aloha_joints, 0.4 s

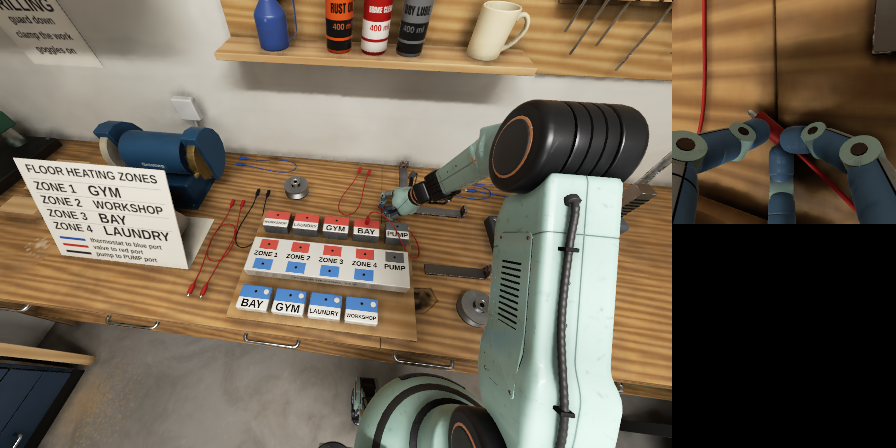R joints 0 44 99 65 28 67, 588 108 15, 30 43 -85, -48 -70 -53, 7, tips 0 -20 146, 7 2 143, -7 2 143. Torso joints 313. Base. Camera 41 219 675, 57 7 -82, 13 -99 0
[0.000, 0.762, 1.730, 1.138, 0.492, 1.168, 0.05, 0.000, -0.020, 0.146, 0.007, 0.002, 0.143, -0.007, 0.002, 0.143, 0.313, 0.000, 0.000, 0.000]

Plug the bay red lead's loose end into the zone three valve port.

[0.000, 0.699, 1.737, 1.048, 0.518, 1.270, 0.00, 0.000, -0.020, 0.146, 0.000, 0.001, 0.140, -0.001, 0.002, 0.141, 0.313, 0.000, 0.000, 0.000]
